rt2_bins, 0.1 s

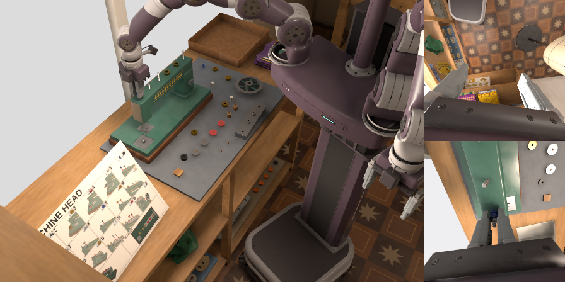R 459 -501 245, 0 -1 -100, -34 94 -1, 16. L 294 359 432, 0 0 -100, 0 100 0, 94. Base. Camera 946 574 1230, -41 -54 -73, -79 61 -1

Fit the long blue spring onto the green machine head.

0 128 128 128 128 128 128 189 128 128 128 128 128 128 0 128 128 128
